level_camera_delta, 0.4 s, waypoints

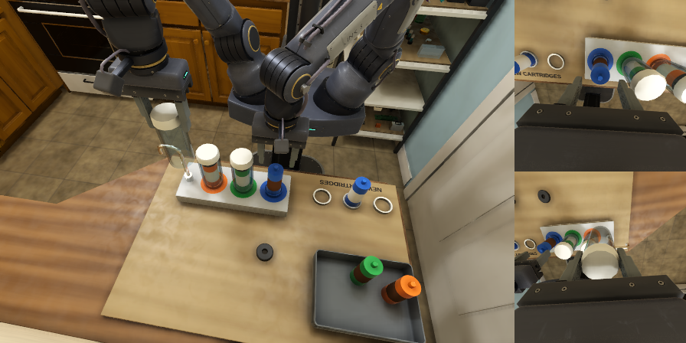R -164 344 361, 0 100 0, -99 0 15, 57. L 50 476 378, 0 100 0, -99 0 16, 61. Base. Camera 660, 1 81 58, 100 -1 0

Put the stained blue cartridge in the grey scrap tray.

R500500500500500500490 L500557500500500500500
